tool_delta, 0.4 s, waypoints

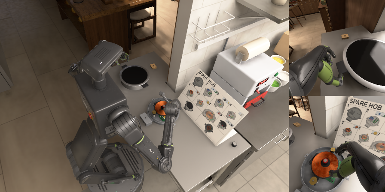R 183 1085 835, -29 88 37, 78 0 62, 59, tips 15 9 125, 24 84 125, 7 84 125, -10 40 66, -22 39 59. L -143 1130 1304, 29 88 -37, -78 0 -62, 38, tips 15 -10 115, 15 -84 116, 6 -43 74, -10 -41 65, -21 -39 59. Base. Camera 1205, 2 76 65, 100 -2 0

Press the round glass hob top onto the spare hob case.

R628520585500500500501t500500500i500500500m500500501r500500500l501500500 L499500499500500500501t500500500i500499500m499500500r500500500l500500499 B500500500
